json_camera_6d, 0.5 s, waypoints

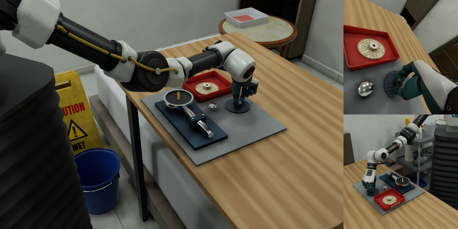R 229 -45 1173, 1 80 60, 41 -55 73, 21, tips 15 27 124, 24 63 126, 6 63 126, -10 40 67, -22 39 60. Base. Camera 696, -2 -80 -60
{"arm": {"position": [0.229, -0.045, 1.173], "rotation": [-0.910, -0.239, 0.338, 0.414, -0.548, 0.727], "gripper": 0.021, "thumb": [0.015, 0.027, 0.124], "index": [0.024, 0.063, 0.126], "middle": [0.006, 0.063, 0.126], "ring": [-0.010, 0.040, 0.067], "little": [-0.022, 0.039, 0.060]}, "base": [0.000, 0.000, 0.000]}

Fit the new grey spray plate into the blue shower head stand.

{"arm": {"position": [0.222, -0.086, 1.142], "rotation": [-0.909, -0.240, 0.340, 0.416, -0.547, 0.727], "gripper": 0.003, "thumb": [0.017, 0.045, 0.119], "index": [0.023, 0.054, 0.122], "middle": [0.006, 0.056, 0.122], "ring": [-0.010, 0.040, 0.063], "little": [-0.020, 0.039, 0.056]}, "base": [0.000, 0.000, 0.000]}
